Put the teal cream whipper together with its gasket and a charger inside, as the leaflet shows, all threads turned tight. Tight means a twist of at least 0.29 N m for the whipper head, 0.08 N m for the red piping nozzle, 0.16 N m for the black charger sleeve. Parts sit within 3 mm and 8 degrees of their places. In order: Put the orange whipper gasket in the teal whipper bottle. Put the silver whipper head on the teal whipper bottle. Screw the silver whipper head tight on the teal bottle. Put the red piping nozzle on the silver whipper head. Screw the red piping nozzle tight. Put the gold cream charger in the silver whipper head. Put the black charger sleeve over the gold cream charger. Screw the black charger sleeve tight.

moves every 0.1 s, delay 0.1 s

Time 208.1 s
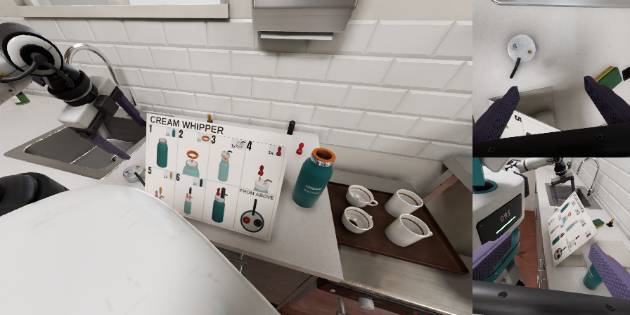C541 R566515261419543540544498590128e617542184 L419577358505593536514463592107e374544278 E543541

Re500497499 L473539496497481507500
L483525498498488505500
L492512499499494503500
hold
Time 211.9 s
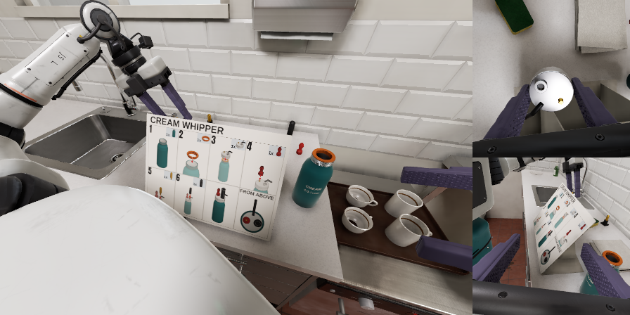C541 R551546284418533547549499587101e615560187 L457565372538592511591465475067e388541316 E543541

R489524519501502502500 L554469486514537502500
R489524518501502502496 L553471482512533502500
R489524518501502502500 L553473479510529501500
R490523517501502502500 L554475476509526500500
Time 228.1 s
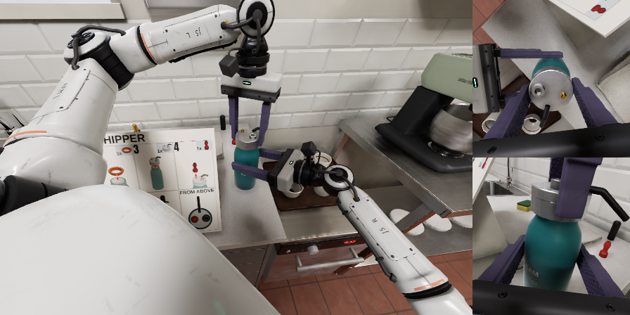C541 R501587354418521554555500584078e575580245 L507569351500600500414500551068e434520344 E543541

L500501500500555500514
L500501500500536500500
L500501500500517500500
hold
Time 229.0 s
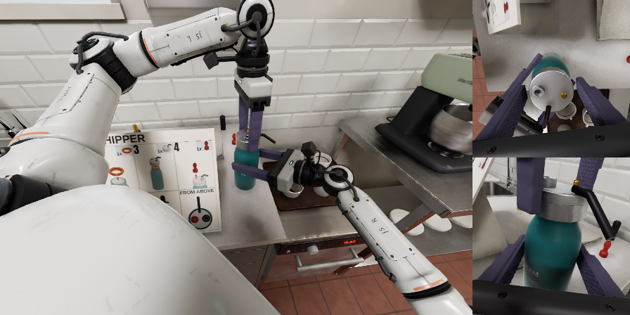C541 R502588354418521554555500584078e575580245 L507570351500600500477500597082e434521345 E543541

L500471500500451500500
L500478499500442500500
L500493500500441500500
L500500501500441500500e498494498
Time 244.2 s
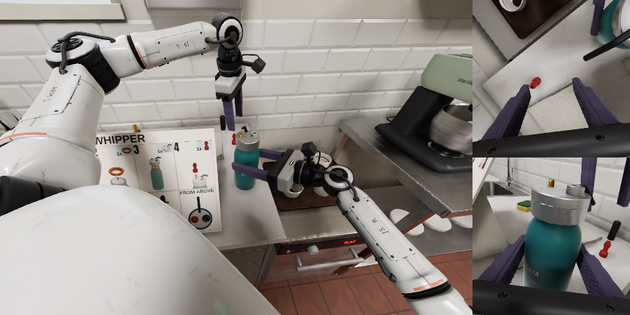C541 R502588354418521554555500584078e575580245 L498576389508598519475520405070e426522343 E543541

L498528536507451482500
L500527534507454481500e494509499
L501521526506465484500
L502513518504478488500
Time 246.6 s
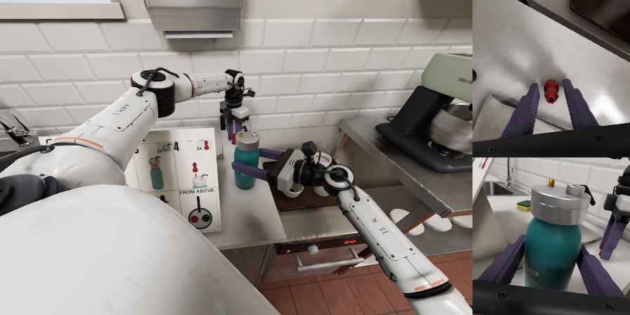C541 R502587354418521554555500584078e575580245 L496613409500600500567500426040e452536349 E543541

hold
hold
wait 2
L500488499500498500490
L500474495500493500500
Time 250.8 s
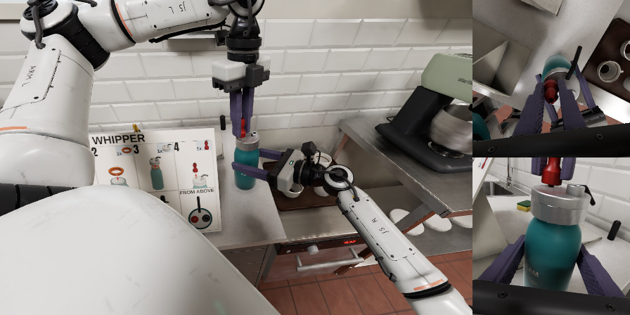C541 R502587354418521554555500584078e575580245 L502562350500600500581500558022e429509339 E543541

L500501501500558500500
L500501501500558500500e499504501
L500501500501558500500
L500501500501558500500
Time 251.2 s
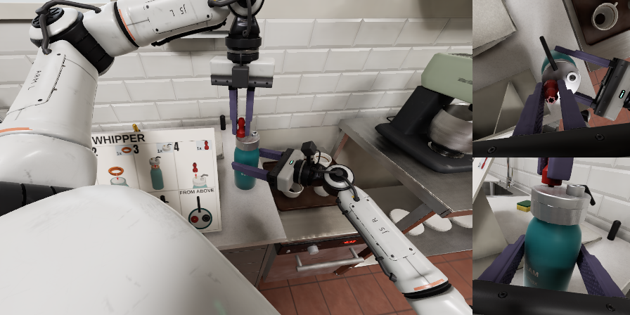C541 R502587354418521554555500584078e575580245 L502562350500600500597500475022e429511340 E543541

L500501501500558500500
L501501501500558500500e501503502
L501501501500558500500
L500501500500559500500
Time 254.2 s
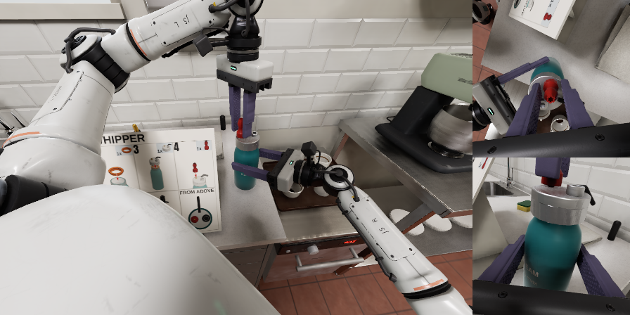C541 R502587354418521554555500584078e575580245 L502562350500600500428500569033e431520344 E543541

L500500500500444500500
L500500500500445499500e497495498
L500500500500445499500
L500500499499444500500
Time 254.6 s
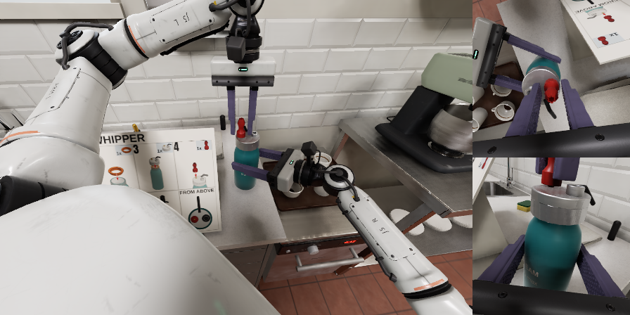C541 R502587353418521554555500584078e575580245 L502562350500600501400500493033e431518343 E543541

L500500500499444500500e499495498
L500500500500445500500
L500500500500445500500
L500500500500445499500
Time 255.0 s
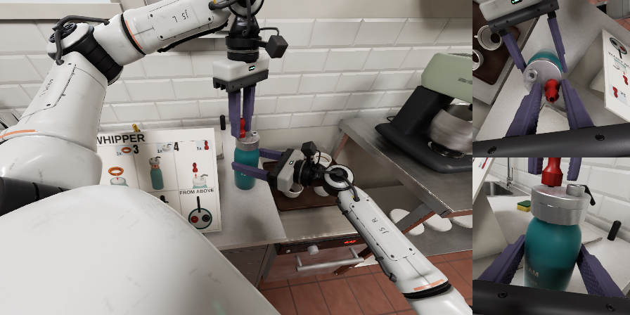C541 R502587354418521554555500584078e575580245 L502562350500600500439500421033e430516342 E543541

L500500500500444499500e497494497
L500500500500444500500
L500500500500445500500
L500500500500445500500
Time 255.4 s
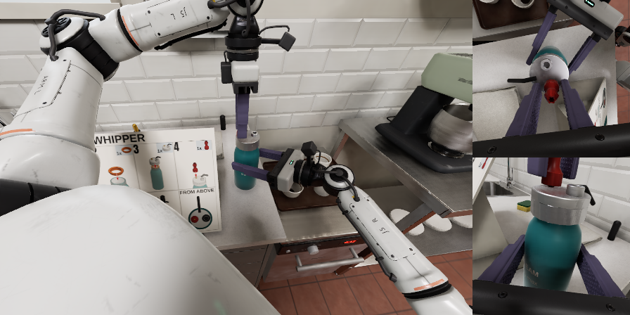C541 R502587354418521554555500584078e575580245 L502562350500600500519500402033e430514341 E543541

L500500500500444500500e499494498
L500500500500444500500
L500500500500445500500
L500500500500445500500e499494497
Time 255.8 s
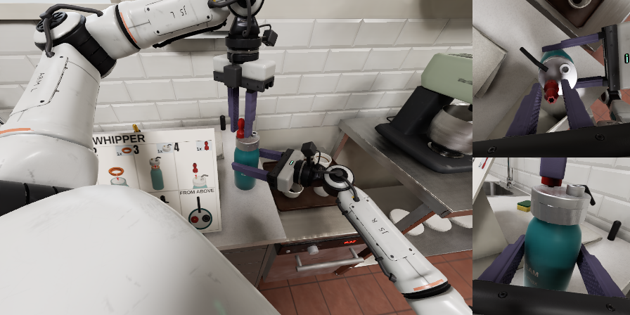C541 R502588354418521554555500584078e575580245 L502562350500600500586500448033e429512341 E543541

L500500500500445500500
L500500500500445500500
L500500500500444500500
L500500500500444500500e499493497
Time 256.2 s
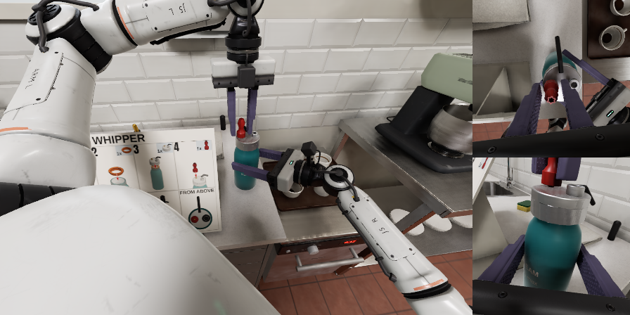C541 R502587354418521554555500584078e575580245 L502562350500600500596500529033e429510340 E543541

L500500500500448500482
L500500500500466500500
L500500500500485500500
hold
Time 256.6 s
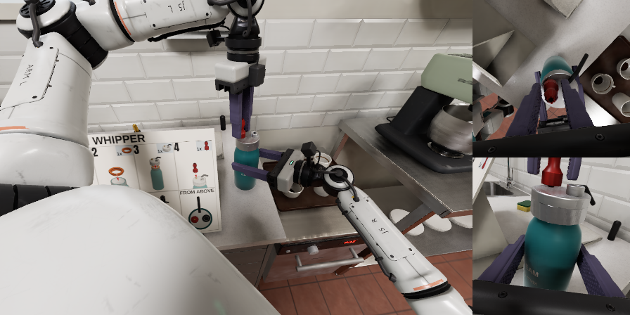C541 R502588354418521554555500584078e575580245 L502562350500600500554500584033e429508339 E543541

hold
hold
hold
L500500500500523500490
L500500500500547500500e500503501
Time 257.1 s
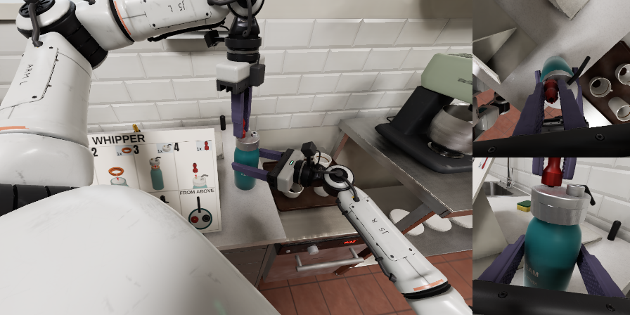C541 R502588354418521554555500584078e575580245 L502562350500600500551500586023e429508339 E543541

L500500501500555500500
L500500500500555500500
L500500500500555500500
L500500500500555500500e501504502
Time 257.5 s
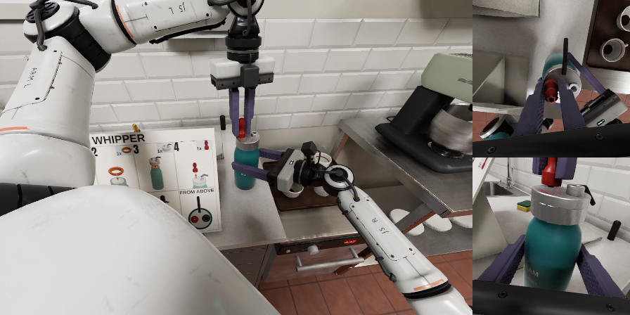C541 R502587354418521554555500584078e575580245 L502562350500600500596500527022e429510340 E543541

L500500500500555500500
L500500500500555500500
L500500500501556500500
L500500501501556500500e500503501
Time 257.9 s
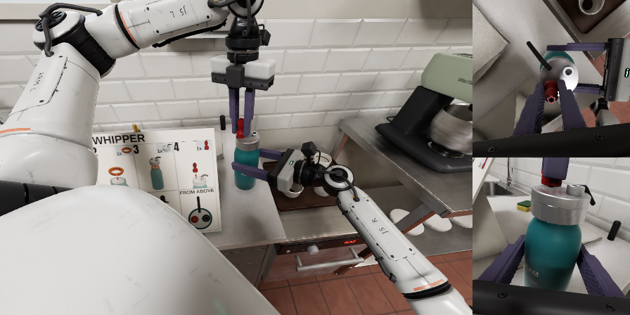C541 R502587354418521554555500584078e575580245 L502562350500600500585500447022e429513341 E543541

L500500501500555500500
L500500501500555500500
L500500500501555500500
L500500500501555500500e500502501
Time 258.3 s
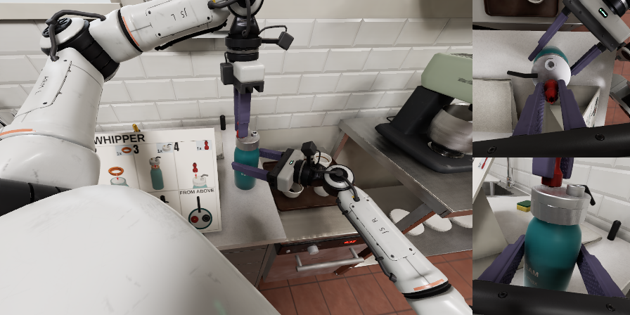C541 R502587354418521554555500584078e575580245 L502562350500600500517500402022e430515342 E543541

L500500501501556500500
L500500501501556500500
L500500501500555500500
L500500501500555500500e501503501
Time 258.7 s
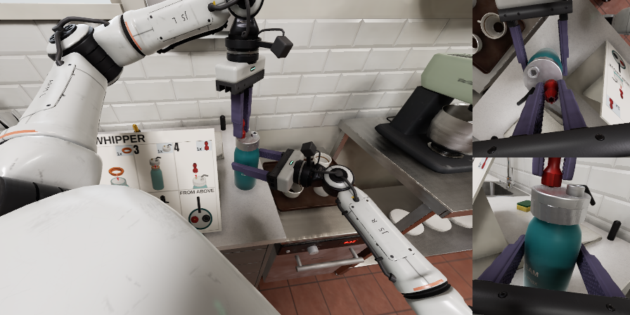C541 R502588354418521554555500584078e575580245 L502563350500600500438500421022e430517343 E543541

L500500500501555500500
L500500500501555500500
L500500501500555500500e501503501
L500500501500556500500
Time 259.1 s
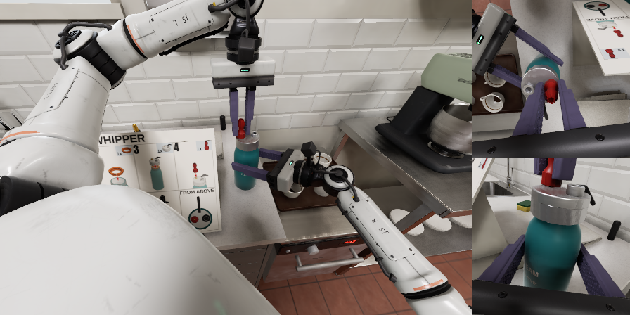C541 R502587354418521554555500584078e575580245 L502563350500600500400500493022e431519343 E543541

L500500500501556500500
L500500500501555500500e501503501
L500500500500555500500
L500500501500552500511
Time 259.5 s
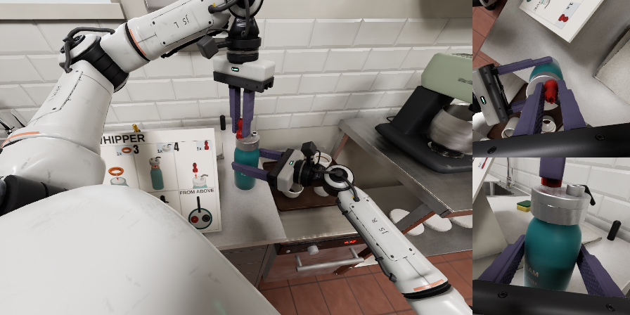C541 R502587354418521554555500584078e575580245 L502563350500600500428500570022e431520344 E543541

L500500501501535500500
L500500500501516500500
L500500500500506500500
hold
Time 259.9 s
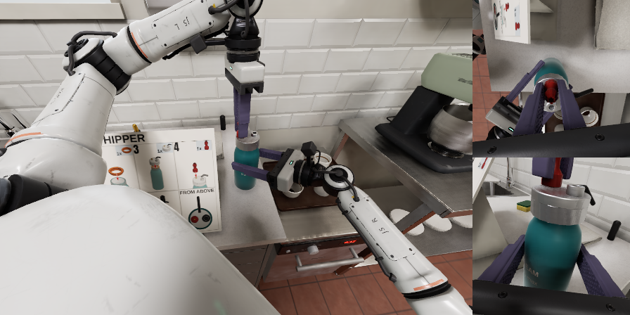C541 R502587354418521554555500584078e575580245 L502563350500600500474500596031e431522344 E543541

L500500500
hold
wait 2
L500500500500476500500e499494498
L500499500500453500500
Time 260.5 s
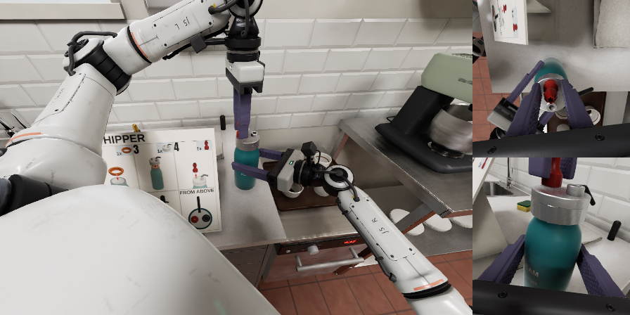C541 R502587354418521554555500584078e575580245 L502563350500600500471500596033e432522344 E543541

L500499500500445500500
L500500500500445500500
L501500500500444500500e498494498
L500500500500444500500
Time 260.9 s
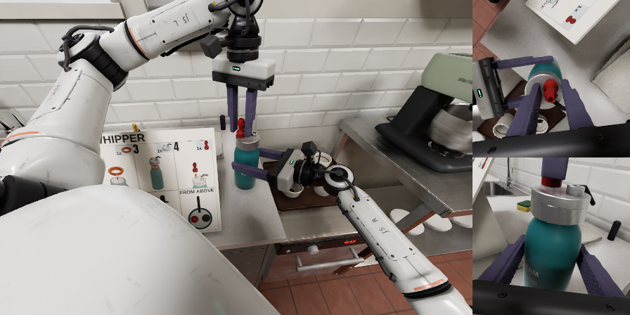C541 R502587354418521554555500584078e575580245 L502562350500600500410500544033e431519344 E543541

L500499500500445499500
L500500500500445499500
L500500500500444500500
L500500500499444500500e499494498
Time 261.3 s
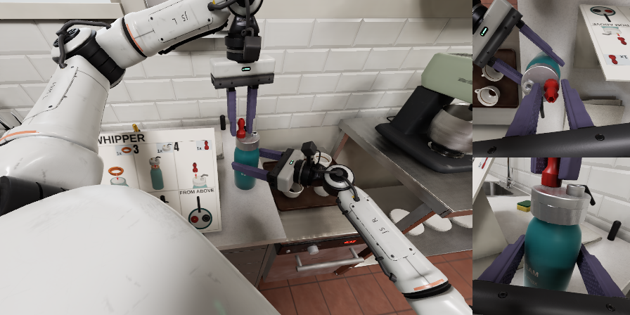C541 R502587354418521554555500584078e575580245 L502562350500600500407500462033e430518343 E543541

L500500500500445500500
L500500500500445500500
L500500500500445499500
L500500500500444499500e497494497
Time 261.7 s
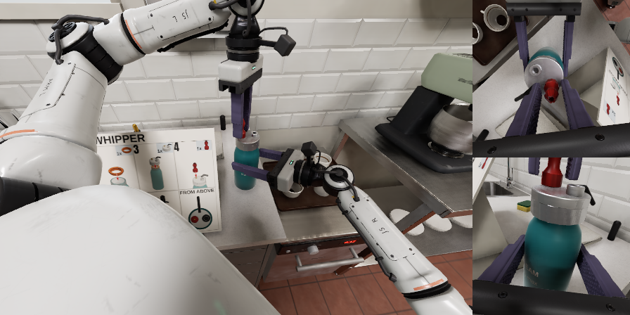C541 R502587354418521554555500584078e575580245 L502562350500600500466500406033e430516342 E543541

L500500500500444500500
L500500500500445500500
L500500500500445500500
L500500500500444500500e498493497
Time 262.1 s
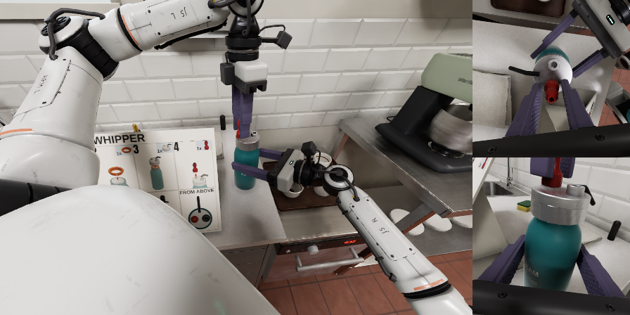C541 R502587354418521554555500584078e575580245 L502562350500600500548500412033e430514341 E543541

L501500500500444500500
L500500500500445500500
L500500500500445500500
L500500500500445500500
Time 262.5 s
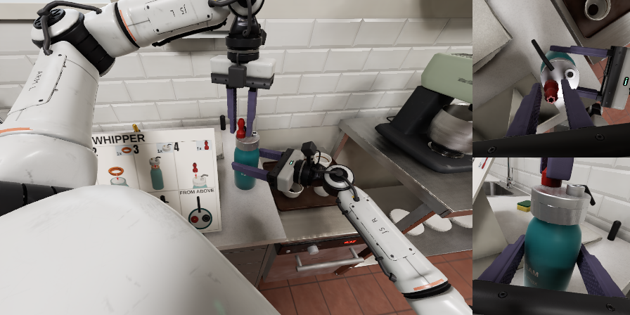C541 R502587354418521554555500584078e575580245 L502562350500600500597500477033e429512341 E543541

L500500500500445500500e498494497
L500500500500444500500
L500500499500444500500
L500500500500448500482e499493497
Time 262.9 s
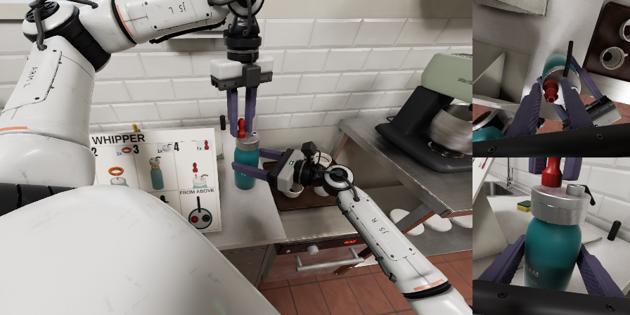C541 R502587354418521554555500584078e575580245 L502562350500600500582500557033e429510340 E543541

L500500500500466500500
L500499500500485500500
hold
hold
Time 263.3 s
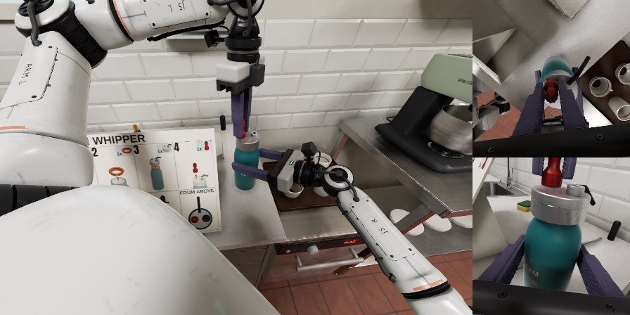C541 R502588354418521554555500584078e575580245 L502562350500600500550500586023e429508339 E543541

hold
L500500500500500500490
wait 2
L500500500500524500500
L500500500500547500500
L500500500500555500500
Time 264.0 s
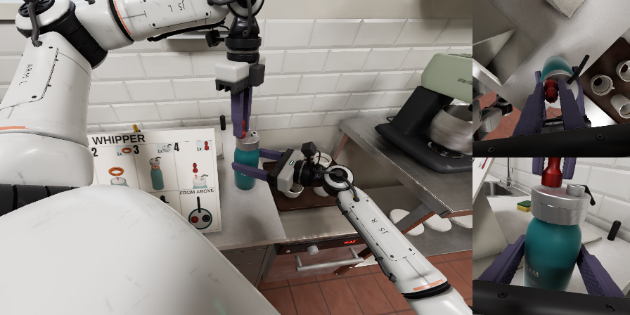C541 R502588354418521554555500584078e575580245 L502562350500600500562500578022e429509339 E543541

L500500500500555500500e500504501
L500500500500555500500
L500500500500555500500
L500500500500555500500
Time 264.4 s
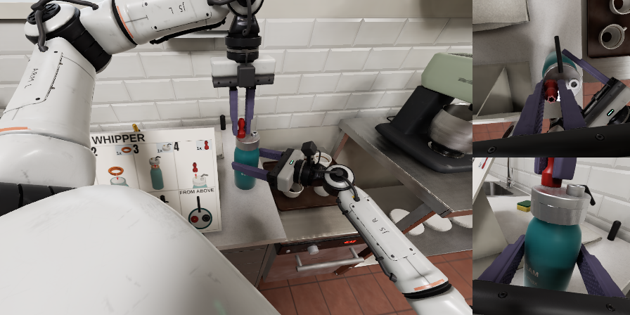C541 R502587354418521554555500584078e575580245 L502562350500600500600500507022e429510340 E543541

L500500500501555500500e500504502
L500500500501556500500
L500500501500556500500
L500500501500555500500e501503501
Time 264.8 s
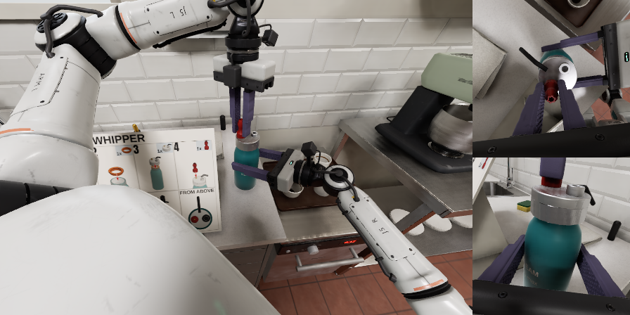C541 R502587354418521554555500584078e575580245 L502562350500600500572500430022e429513341 E543541

L500500500500555500500
L500500500501555500500
L500500501501555500500
L500500501500555500500e501502501
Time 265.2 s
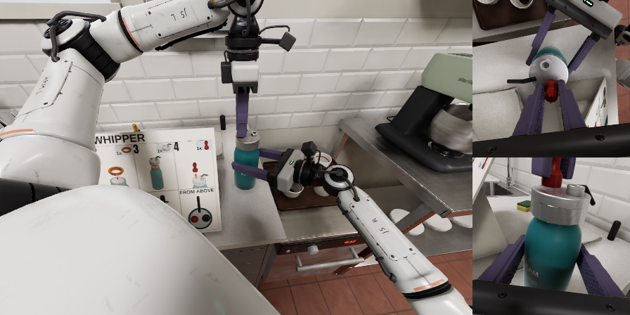C541 R502587354418521554555500584078e575580245 L502562350500600500496500400022e430515342 E543541

L500500501501555500500
L500500500501556500500
L500500501501556500500
L500500501500555500500e500502501
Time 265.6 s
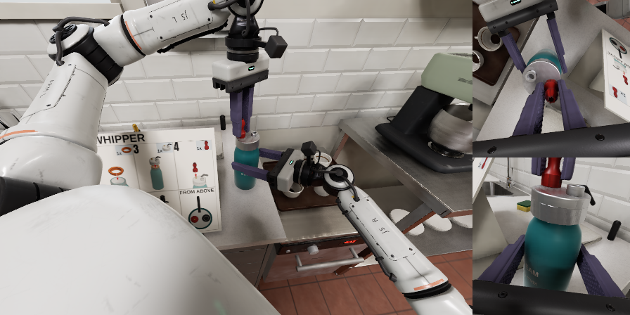C541 R502587354418521554555500584078e575580245 L502562350500600500423500436022e430517343 E543541

L500500501500555500500
L500500500501555500500
L500500500501555500500
L500500501500556500500e502503501
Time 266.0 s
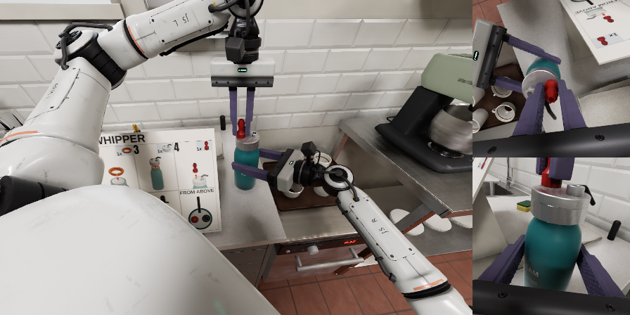C541 R502588354418521554555500584078e575580245 L502563350500600500401500514022e431519343 E543541

L500500501500556500500
L500500500501555500500
L500500500501552500511e502502501
L500500501501535500500
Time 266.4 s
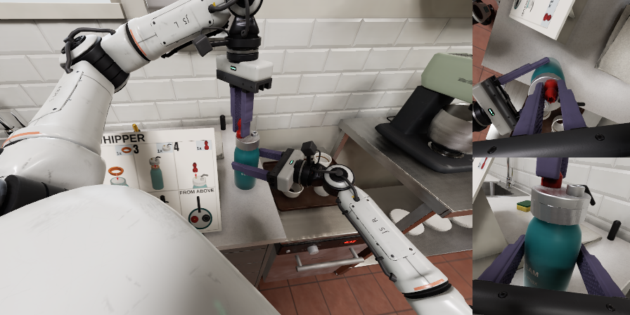C541 R502587354418521554555500584078e575580245 L502562350500600500444500583022e431521344 E543541

L500500501501516500500
L500500500500505500500
hold
L500500500500500500500
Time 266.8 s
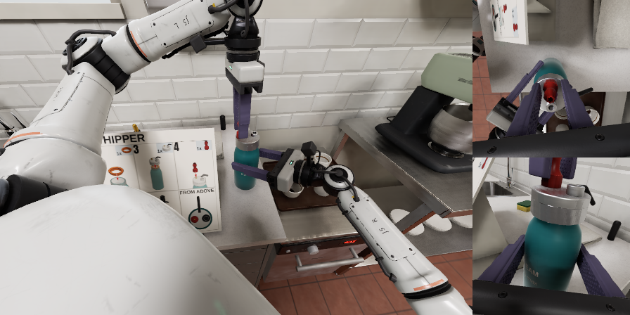C541 R502587354418521554555500584078e575580245 L502562350500600500475500597033e431521344 E543541

hold
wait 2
L500499500500475500500
L500499500500451500500e500496499
L501500500500442500500
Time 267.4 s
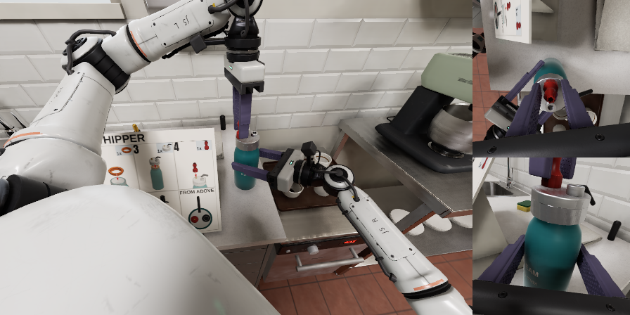C541 R502587354418521554555500584078e575580245 L502562350500600500461500592033e431521344 E543541

L501500500500442500500e499494498
L500500500500442500500
L499500500500441500500
L500500500500441499500e498495498
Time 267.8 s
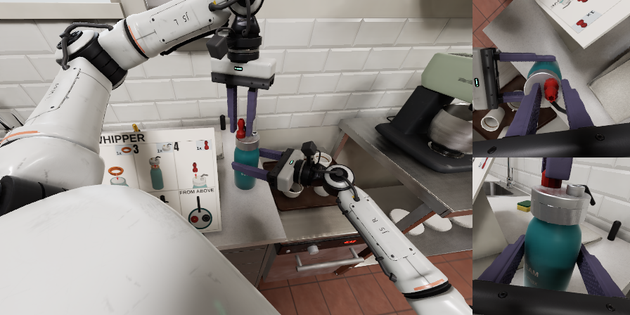C541 R502587354418521554555500584078e575580245 L502562350500600500404500529033e431518343 E543541

L500500500500441499500
L500500500499441499500
L500500500499442500500
L500500500500442500500e499494498
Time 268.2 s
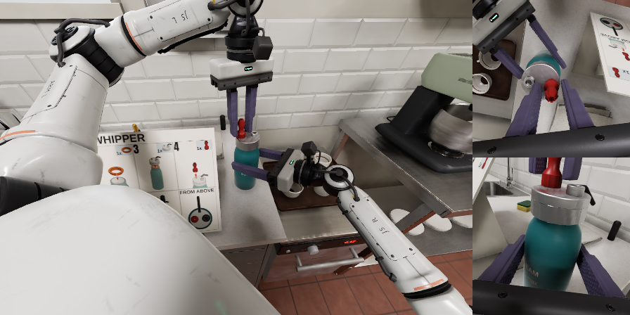C541 R502587354418521554555500584078e575580245 L502562350500600500417500444033e430517343 E543541

L500500500500441500500
L500500500500441499500
L500500500500445500482e498495498
L500500500500464500500
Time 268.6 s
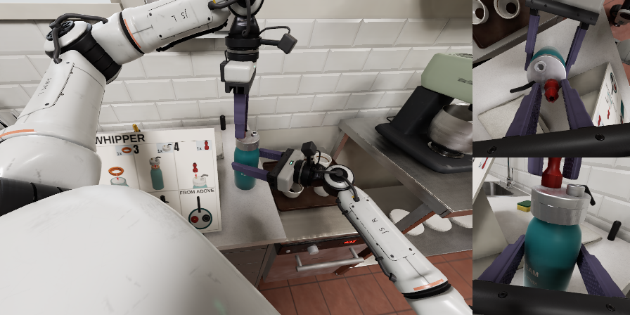C541 R502587354418521554555500584078e575580245 L502562350500600500491500400033e430515342 E543541

L500500500500485500500
L500500500500496500500
hold
hold
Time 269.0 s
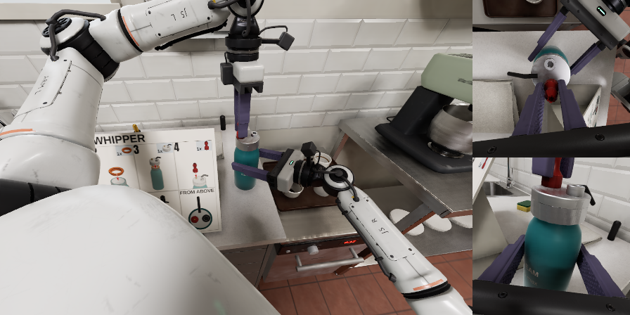C541 R502588354418521554555500584078e575580245 L502562350500600500525500403023e430514342 E543541

L500500500500500500490
hold
hold
L500500501500524500500
L500500501500548500500
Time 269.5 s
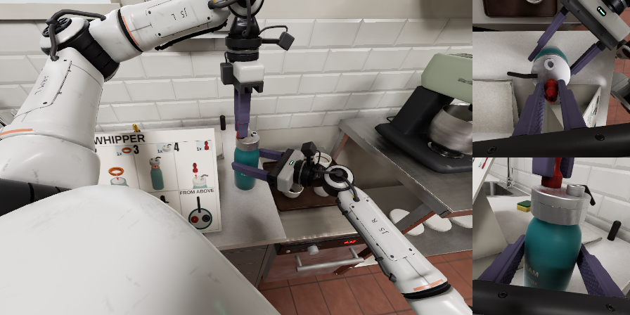C541 R502588354418521554555500584078e575580245 L502562350500600500525500403023e430514342 E543541

L500500501500556500500e500503501
L500500500501556500500
L500500500501556500500
L500500500500556500500
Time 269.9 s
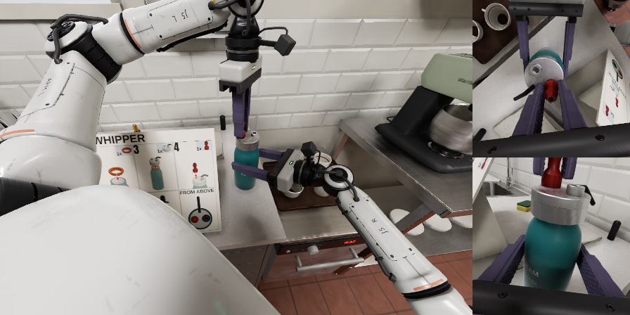C541 R502587354418521554555500584078e575580245 L502562350500600500450500413023e430516342 E543541

L500500501500557500500e500503501
L500500501500557500500
L500500500500556500500
L500500500500553500500
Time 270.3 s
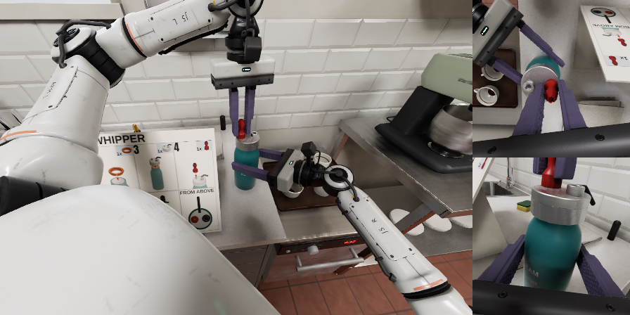C541 R502588354418521554555500584078e575580245 L502562350500600500402500481022e431518343 E543541

L500500500500536500500
L500500500500517500500e500498499
L500500500500506500500
hold
